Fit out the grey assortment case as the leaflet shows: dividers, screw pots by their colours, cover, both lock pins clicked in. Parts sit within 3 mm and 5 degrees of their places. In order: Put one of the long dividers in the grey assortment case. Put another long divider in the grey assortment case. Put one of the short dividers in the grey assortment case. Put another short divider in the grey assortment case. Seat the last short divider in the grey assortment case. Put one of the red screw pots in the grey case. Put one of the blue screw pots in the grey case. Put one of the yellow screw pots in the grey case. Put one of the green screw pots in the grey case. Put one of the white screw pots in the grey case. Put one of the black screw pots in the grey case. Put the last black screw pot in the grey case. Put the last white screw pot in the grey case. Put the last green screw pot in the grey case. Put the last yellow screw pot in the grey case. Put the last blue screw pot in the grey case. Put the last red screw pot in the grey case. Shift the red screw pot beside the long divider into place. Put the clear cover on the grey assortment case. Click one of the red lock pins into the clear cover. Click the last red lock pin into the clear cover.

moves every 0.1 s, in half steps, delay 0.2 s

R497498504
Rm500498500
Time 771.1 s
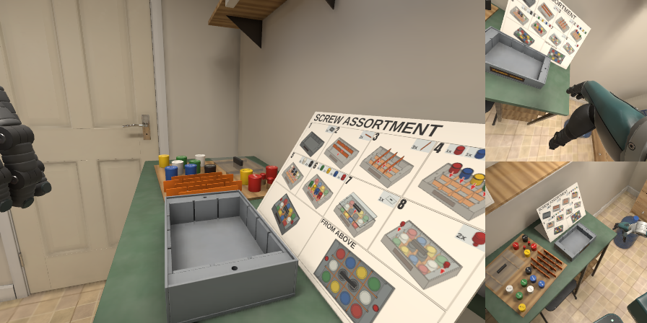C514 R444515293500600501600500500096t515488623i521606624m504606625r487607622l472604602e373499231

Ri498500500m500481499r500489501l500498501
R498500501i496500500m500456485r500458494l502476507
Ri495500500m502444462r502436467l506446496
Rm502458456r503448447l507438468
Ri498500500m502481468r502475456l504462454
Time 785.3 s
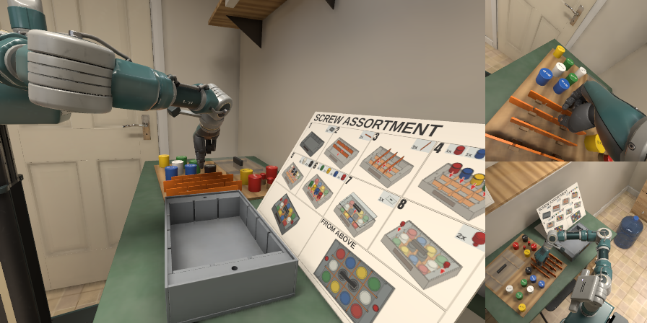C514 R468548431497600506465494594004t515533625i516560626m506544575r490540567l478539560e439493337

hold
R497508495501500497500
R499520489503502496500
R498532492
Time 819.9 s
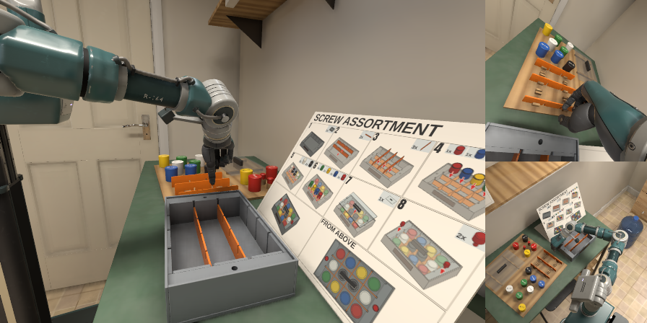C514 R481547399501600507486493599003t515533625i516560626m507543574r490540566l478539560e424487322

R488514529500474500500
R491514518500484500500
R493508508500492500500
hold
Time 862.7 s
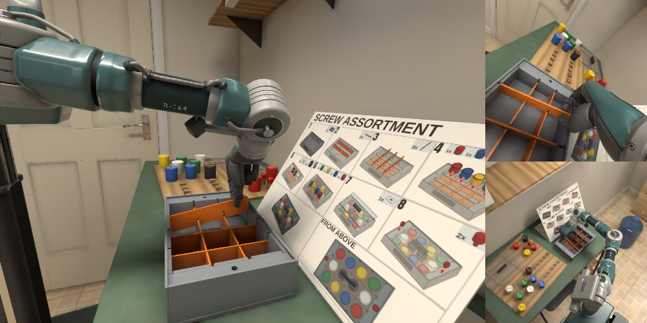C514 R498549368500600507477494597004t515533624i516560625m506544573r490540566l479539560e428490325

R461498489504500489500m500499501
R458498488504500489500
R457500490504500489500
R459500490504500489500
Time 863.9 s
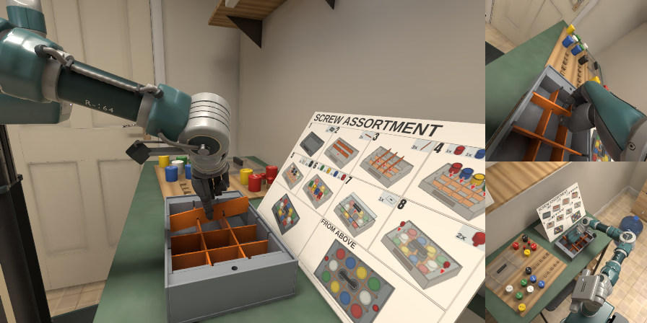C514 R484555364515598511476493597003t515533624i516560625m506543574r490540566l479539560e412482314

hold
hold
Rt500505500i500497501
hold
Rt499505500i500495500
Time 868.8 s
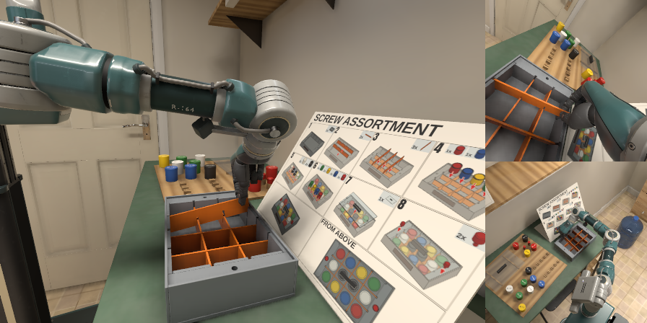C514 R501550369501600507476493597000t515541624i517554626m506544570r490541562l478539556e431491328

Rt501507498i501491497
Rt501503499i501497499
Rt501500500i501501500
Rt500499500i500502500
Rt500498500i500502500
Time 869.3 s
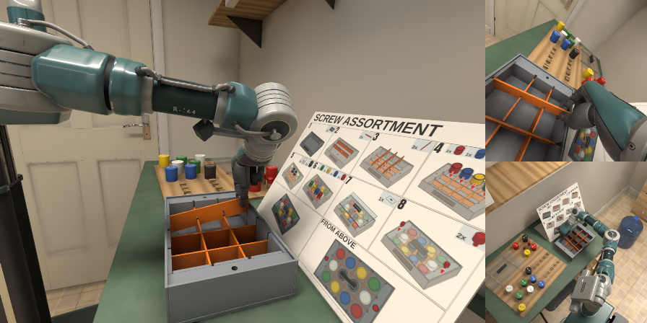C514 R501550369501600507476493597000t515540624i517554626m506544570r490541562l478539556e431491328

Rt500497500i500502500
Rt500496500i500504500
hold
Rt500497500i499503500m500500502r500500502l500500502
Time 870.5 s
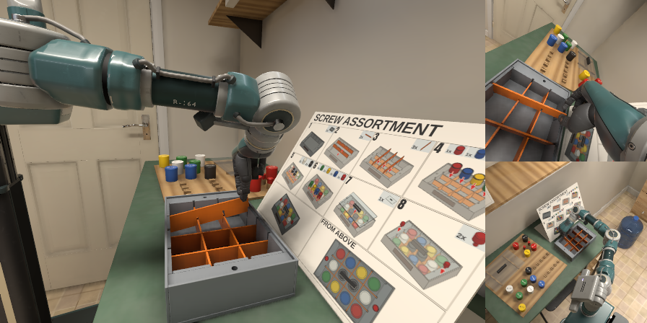C514 R502544369497599514480486597003t515534624i516560626m507544574r490541566l479539559e431491328

R500492500517508507500
R496496502
R495498503500500500500
hold
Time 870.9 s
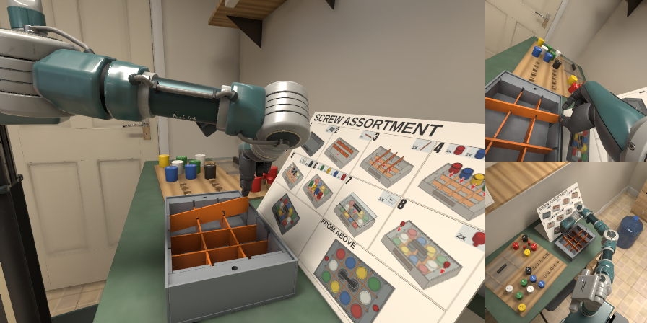C514 R503542369491595529490470595003t515534624i516560626m507544574r490541566l479539559e432493329

Ri499501500
Rt514505500i499510501m500499504r500499501
Rt538521492i498541498m498509530r500498515l500498505
Rt548538477i502565485m496551551r496523547l497507528
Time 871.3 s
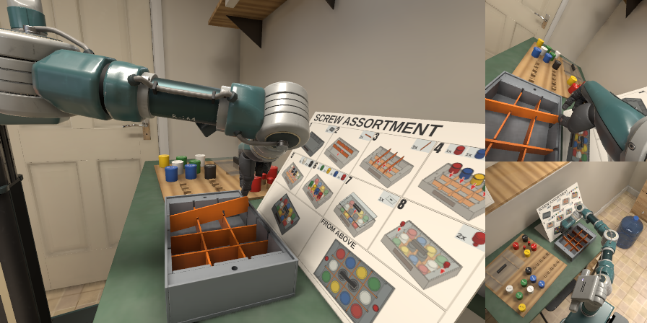C514 R502542369491595529490470595004t517534624i515562626m507543575r490540566l479539559e432493329

Rt536551462i510567473m494595533r492575549l488540544
Rt506553456i510541477m499595502r492604514l477576525
Rt493535469i508517486m502559481l483573501
Rt492515487i504506494r501529486l493541487
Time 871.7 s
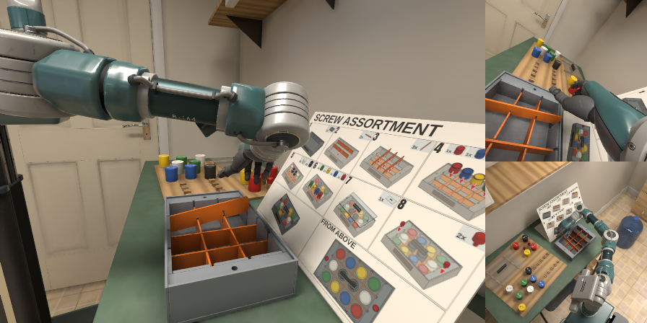C514 R502542369491595529490470595032t569586589i522636605m501628621r483606621l466574605e432493329

R498498501t499499501i499493507m501501499r501503498l500514489
Rt497486510i492462524m500458517r501478513l501498501
Rt488472514i491429527m500412502r504429510l507463513
Rt475460508i495420514m502405466r507407475l515427496
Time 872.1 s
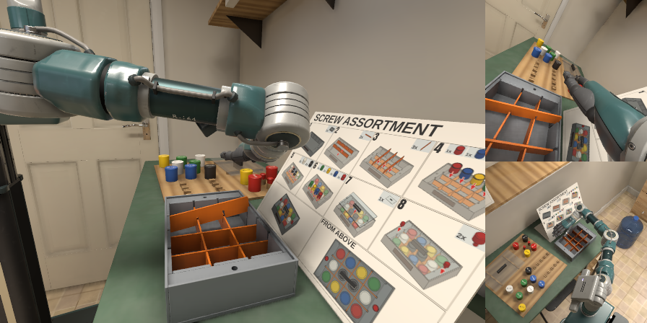C514 R503542369491595529489470595021t560598579i522630611m504638615r483634608l459617590e432493330

Rt468457496i499445501m503440453r506428451l516430469
Rt475469492i501476497m502481467r503471453l505460457
Rt487484494i500494499r501496479l504490473
Ri500498500m500499494r500500493l504500491
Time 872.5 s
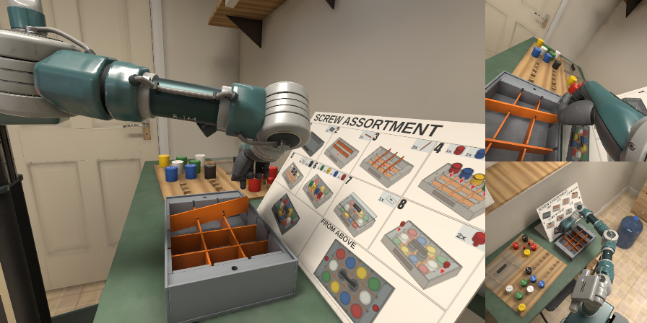C514 R503542369491595529489470595000t528551583i517552626m506544581r490540573l474539570e432493330

Rt497497499i500496499m500500495l502500497
R495504498i500498499
R493512495i500498499
R494516496i500499500
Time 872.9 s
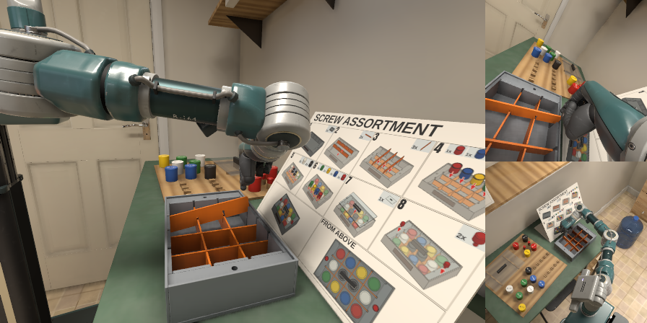C514 R503543368491595529489470595000t522545580i517549625m506544575r490540566l478539560e432493330

R496514500
R496510502
R496508502
R496506502
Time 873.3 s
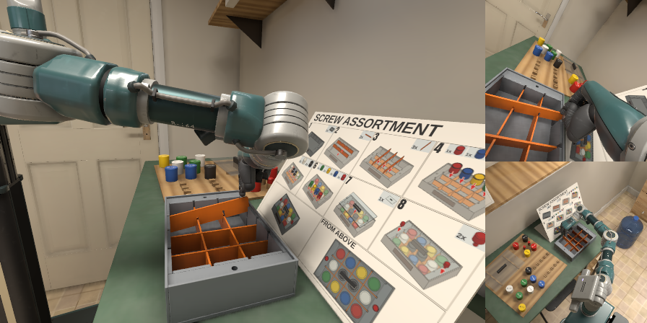C514 R502546368491595529490470595000t521544580i517548625m506544574r490540566l478539560e432494330

R496508502
R496512502i500499500
R497516504
R497520504
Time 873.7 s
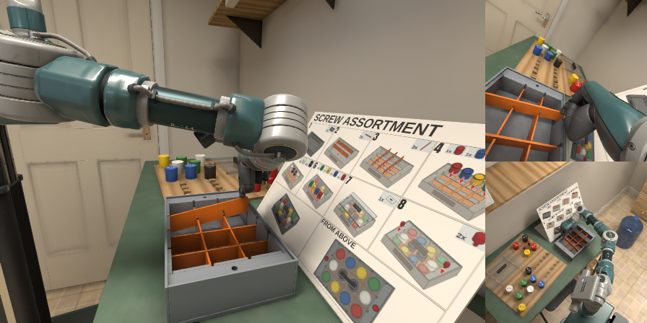C514 R502546368492595529490470595000t521544580i517548625m506544574r490540566l478539560e432494330

R497524504i500501500
R496526502
R496530502
Ri500501500
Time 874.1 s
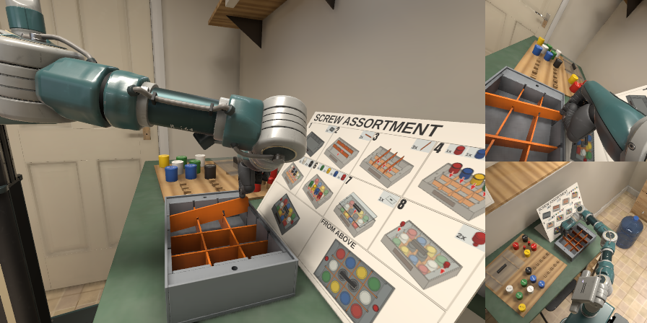C514 R502546368492595530489469595000t521544580i518546624m506544574r490540566l478539560e433495331

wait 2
R496522502
R496514502
R497508499
R495498498
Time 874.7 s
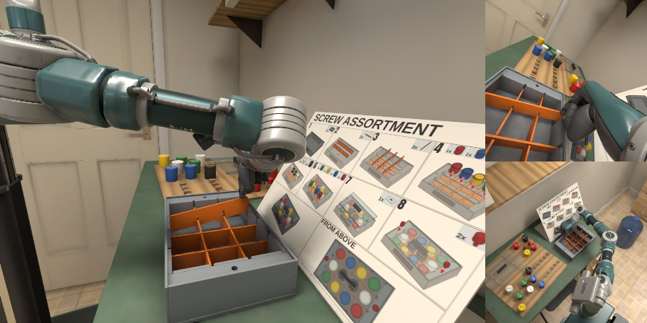C514 R502546368492595530489469595000t521544580i518546624m506544574r490540566l478539560e433495331

R485484497496500500500i500502501
R470474495495498498500i499502501
R444478491491496496500i499502501
R424494487487494493500
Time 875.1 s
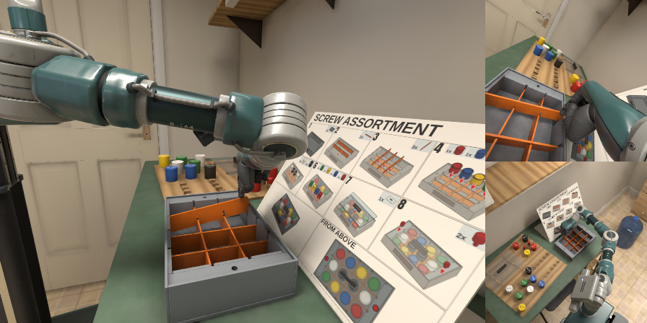C514 R500544367492596527489472595000t521544580i518547624m506544574r490540566l478539560e430493327

R415506483486492494500
R417510482486492494500
R418510484486492494500
R419510485487492491500
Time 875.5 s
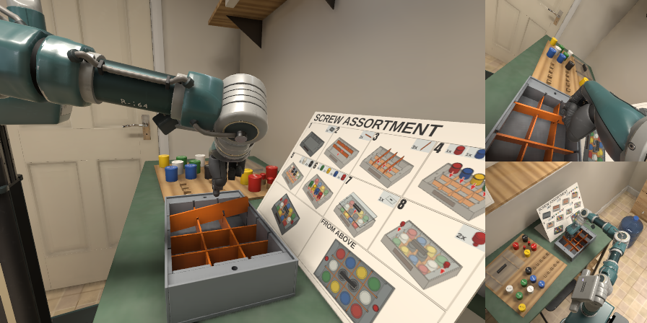C514 R485545363495598517483482597000t521544580i517547624m506544574r490540566l478539560e417485316

R426508486487492493500
R437506487490494494500
R462504492
hold
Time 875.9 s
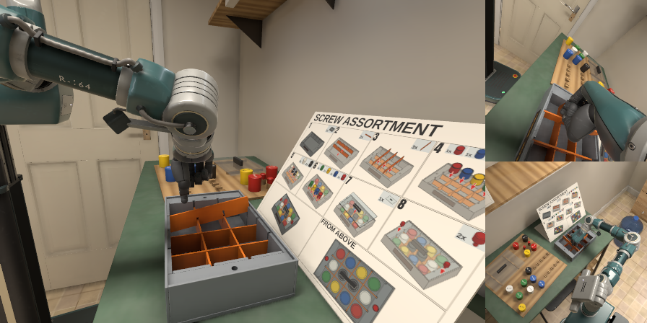C514 R471547360500600508477493597000t521544580i517547624m506544574r490540566l478539560e405476310

hold
hold
hold
hold
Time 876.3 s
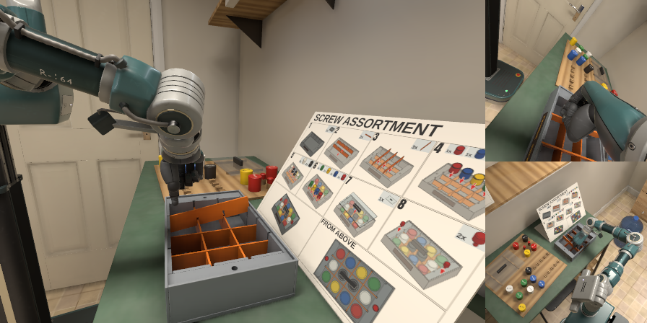C514 R469547359501600507477493597000t521544580i517547624m506544574r490540566l478539560e404475310

R496498502t500500502i500503501
Rt499499515i498518504
Rt497483537i498536504
Rt495455541i498546500
Rt496449528i500541496l501500500
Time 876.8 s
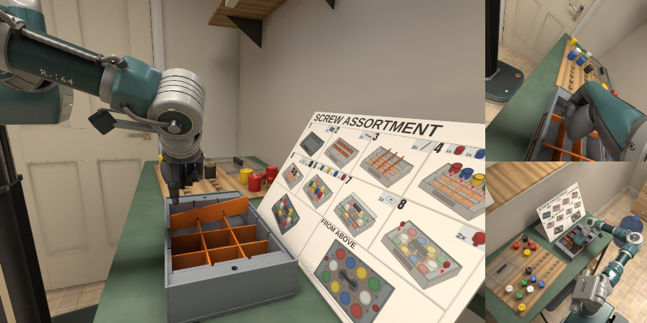C514 R469547359501600507477493597000t520542597i516565628m506544574r490540566l478539560e404475310

Rt497461508i500525495
Rt498481498
Rt499492498
hold
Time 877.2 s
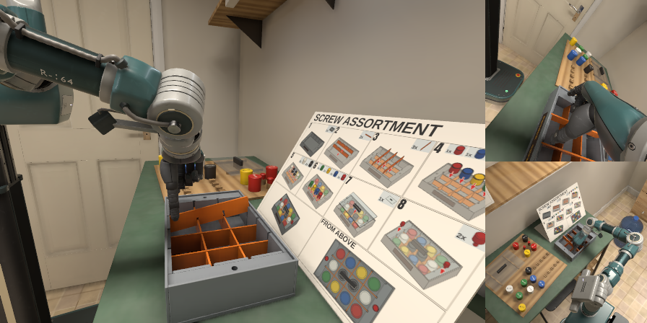C514 R469547359501600507477493597068t515491624i515604624m506544574r490540566l478539560e404475310

hold
Rt500509501i500495501
Rt500511501i500489501
Rt500512501i500488501
Rt500512500i500487500
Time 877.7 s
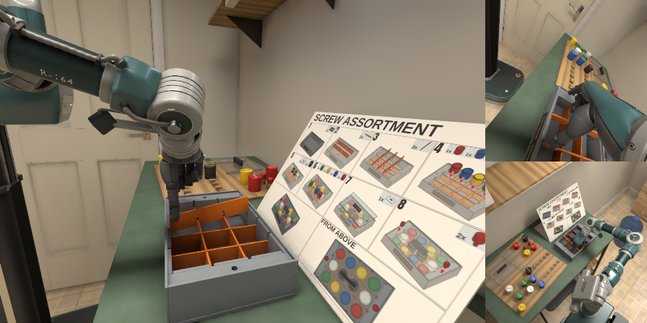C514 R469547359501600507477493597066t515493624i515602625m506544574r490540566l479539560e404475310

Rt500513500i500487500
Rt500513500i500487500
Rt500513500i500487500
Rt500511500i500488500
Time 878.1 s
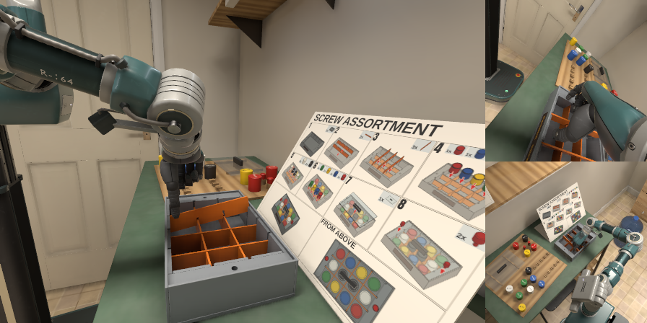C514 R469547359501600507477493597041t515508624i515585625m506544574r490540566l479539560e404475310

Rt500509500i500488500
Rt500508500i500489500
Rt500509500i500489500
Rt500510500i500495500
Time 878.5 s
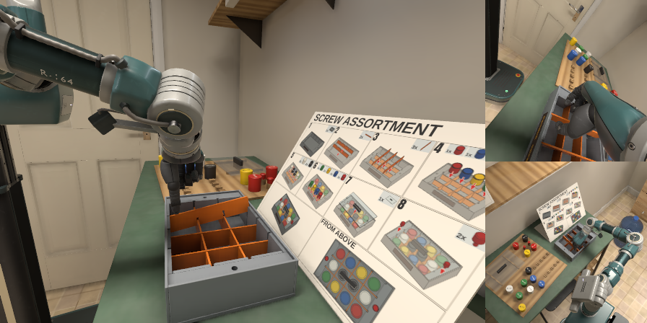C514 R469547359501600507477493597021t515521624i515570625m506544574r490540566l479539560e404475310

Rt500509500i500495500
Rt501506498i501492498m500500499l500500499
Rt500501500i500498500m500500501l501500500
Rt500504499i500496499m500499500
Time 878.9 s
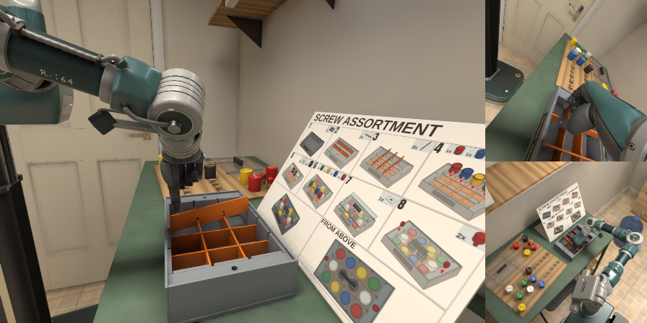C514 R469547359500600507477493597006t515532625i515562625m506544574r490540566l479539560e404475310

Rt501512497i502490497m500500498r500500498l501501498
Rt500499500i500501500m500500499r500500501l500501500
Rt499497501i499505501m500500501r500500501
Rt499494502r500500501l500500501
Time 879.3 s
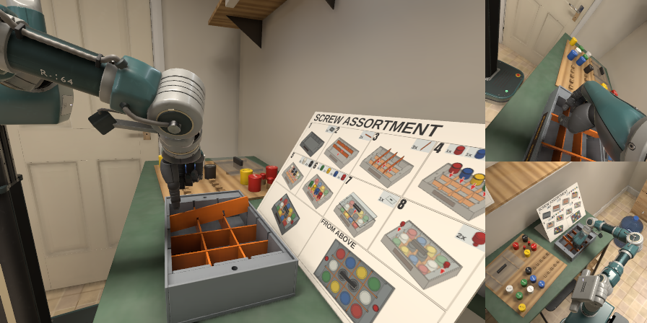C514 R469547359500600507477493597000t516539622i517553623m506543573r490540565l479539559e404475310

Rm500500501
hold
hold
R499510498
R502520495497498499500
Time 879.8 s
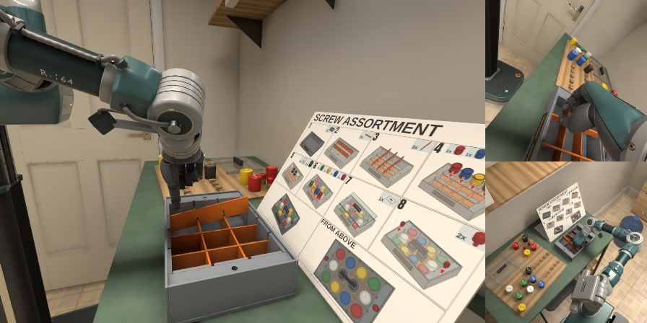C514 R469547359500600507477493597004t515533624i516560625m506543575r490540566l479539559e404475310

R503528496
R502528499
R498528501
R496526502
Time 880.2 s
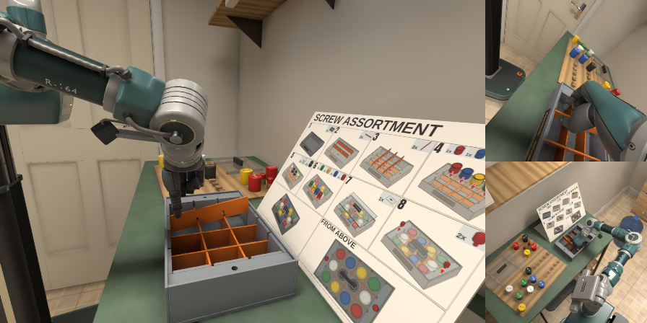C514 R470552358501600506476494597004t515533624i516560625m506543575r490540566l479539559e406477311

R496516502
hold
hold
hold
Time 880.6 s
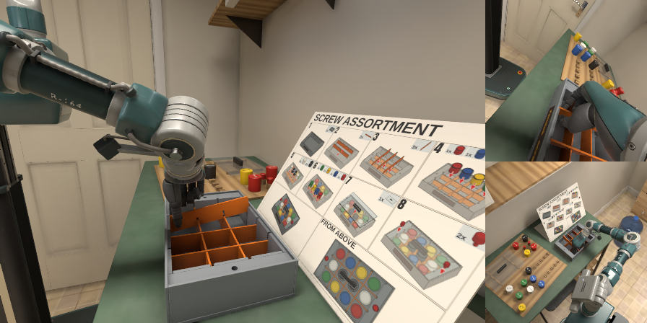C514 R470556358501600506476494597004t515533624i516560625m506543575r490540566l479539559e407478311

hold
hold
R500498500
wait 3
R496498502t500506500i500497501
hold
Ri500495500
Rt500505500i501493500
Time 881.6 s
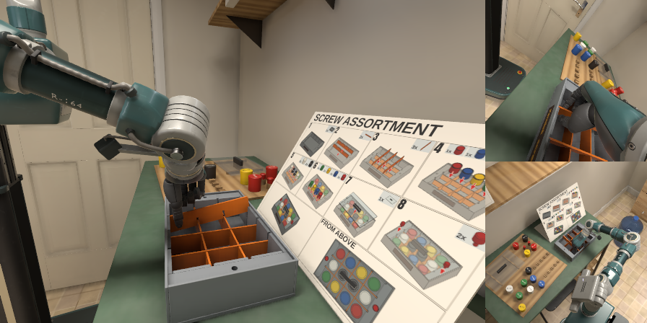C514 R470556358501600506476494597001t515536624i516559626m506543575r490540566l479539559e407478311

Rt500504500i501494499
Rt501503499
Rt502513494i503485493m500500498r500500498l500500498
Rt503524488i505475487m500500497r500500497
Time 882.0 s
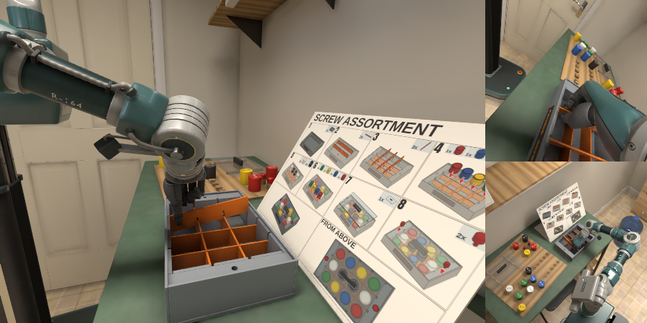C514 R470556358501600506476494597000t515540625i516555626m506543575r490540566l479539559e407478311

Rt504528485i506471483m500500497r500500497l501500497
R496492500t503527486i505472484m500500497r500500497
R498490501i506471485m500500497r500500497l501501498
R498488501m500500497r500500497l500500498
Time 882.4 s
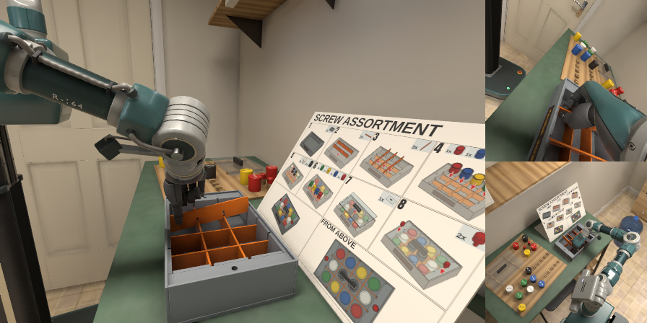C514 R470556358501600506476494597000t515542623i516554625m506544572r490540563l479539557e407478311

R496484502m500500497r500500497l500500498
R498482501
R498482501502500499500i506471484m500500497r500501497l500501498
hold
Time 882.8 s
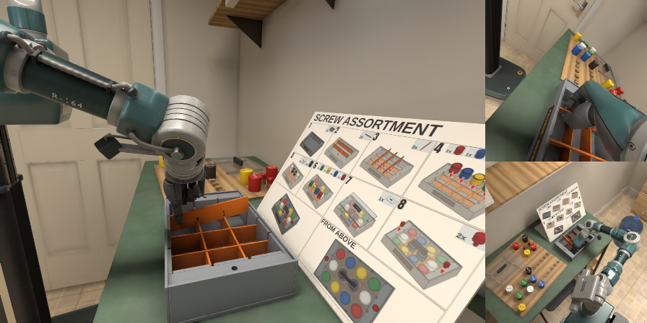C514 R470556358500600506476494597000t515542623i516554626m506544568r490540560l479540554e406477311

Rt504527487m500500497l500501498
hold
Rm500501498r500501499l500501498
R496490502
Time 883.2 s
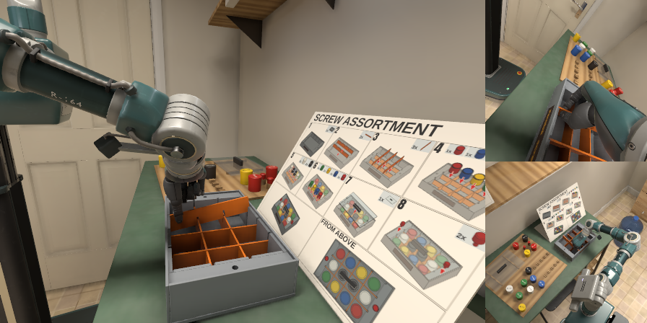C514 R470555358501600507476493597000t515542623i516554626m506544565r490541557l478541552e406477311

R496494500
R496496500t504527486m500501499r499501499
R498498501
R498498501
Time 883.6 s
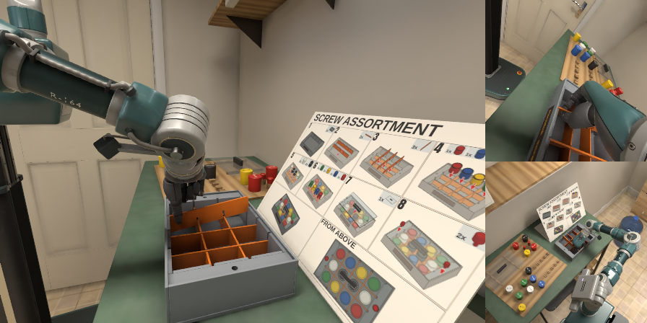C514 R470556358501600507476493597000t515542624i516554626m506545563r490542556l478542551e406477311

R498498501
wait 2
R496498502t502514494i503485493
Rt500499500i500499500
Ri500501500
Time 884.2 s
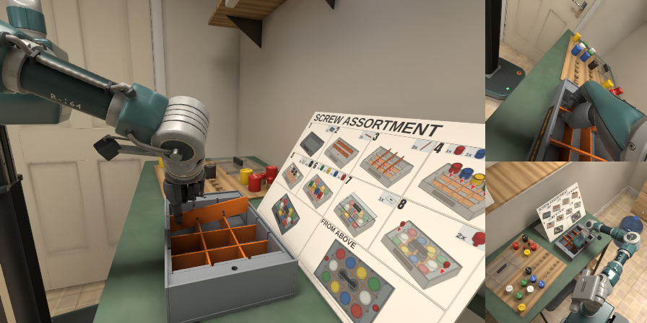C514 R470556358501600507476493597000t515542624i517554626m506546563r490542556l478542551e407478311

Rt500499500i499502500
Rt500499500
Rt500498500i499502500
Rt500495500i499504500m500498503r500500503l500499503
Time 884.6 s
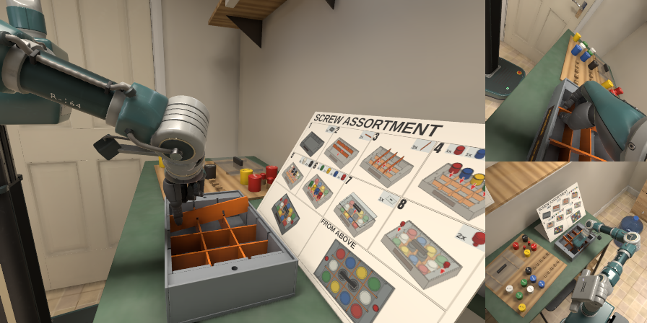C514 R470556358501600507476493597000t515539624i517556626m506546563r490542556l478542551e407478311

Rt500495500m500499503r500499504
Rm500500505r500498507l501498506
Rm500500504l501499503
R498484501m500498505r500500504l501498503
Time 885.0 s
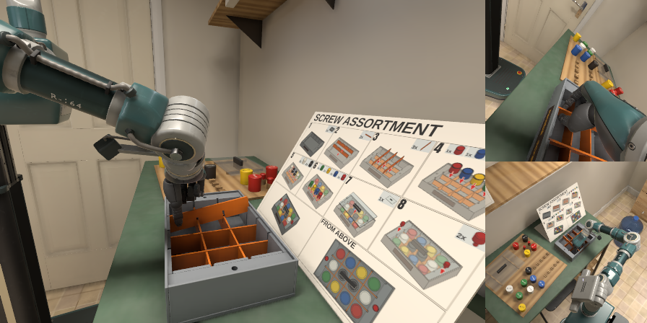C514 R470556358501600507476493597003t515535624i516560626m506545566r490541560l478540554e407478311

R498460501m500498505r500500502l501499503
R505442502499500498500m500500505r500500502
R520440503499500494500t500499501m500500502r500500502
R542452508500498491500m500501502l500500501
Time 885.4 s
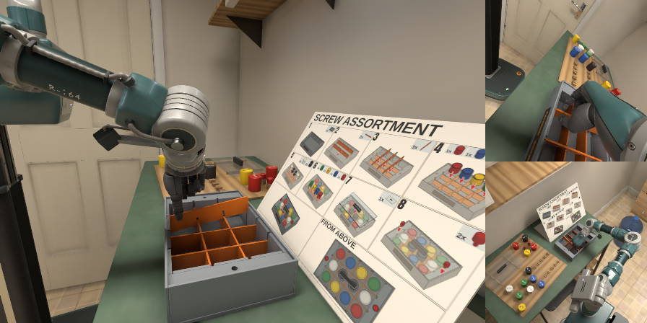C514 R471549358501600507476494597002t515534624i516560626m506543572r490540565l479539558e405476311

R564476512500496487500t500499500
R577492515501496484500
R581498517500496482500
R580496516499496480500
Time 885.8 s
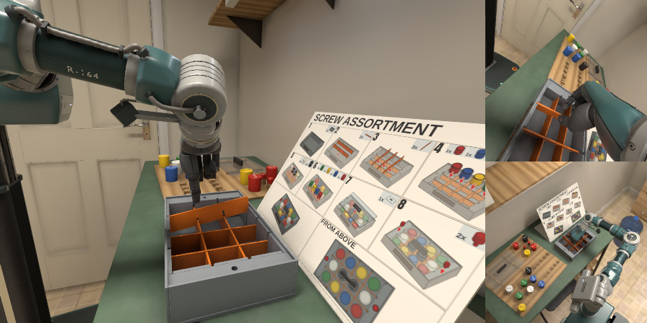C514 R483543360510599507474495596004t515533624i516560626m506544574r490540566l479539559e411480313

R580496516499496480500e551526530
R574496514500496482500
R567496513501496484500
R545500509501498488500
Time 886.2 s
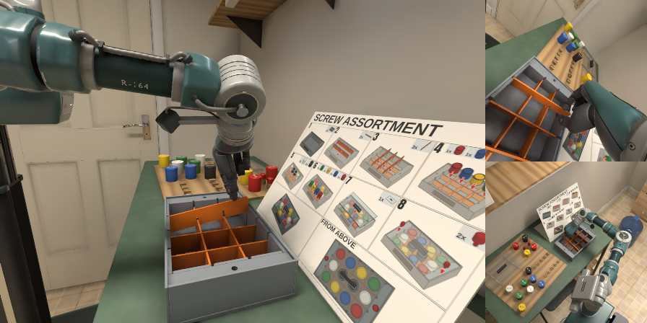C514 R500542363522597508471499596004t515533624i516560626m506544574r490540566l479539559e421486319

R521496505
hold
R496498502499500498500
hold
